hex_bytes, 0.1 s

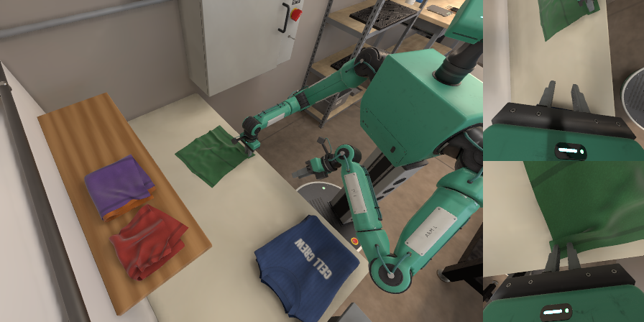R 88 981 761, 0 100 0, -62 0 78, 15. L 271 773 492, -64 77 7, 74 59 31, 34. Base. Camera 1776, 4 81 58, 100 -5 0

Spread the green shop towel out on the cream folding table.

808808809800800800DC68027F980D800800800B1D800800800
